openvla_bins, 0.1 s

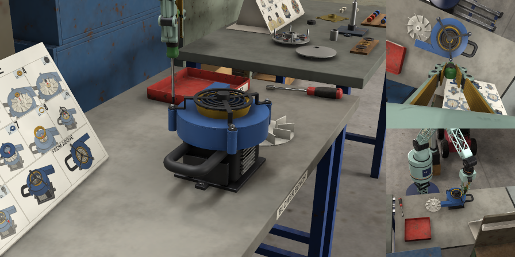R -42 -206 1173, 0 92 40, -26 38 -89, 30. Base. Camera 603, 0 -92 -40

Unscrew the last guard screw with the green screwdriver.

128 128 128 130 157 140 0 128 128 128
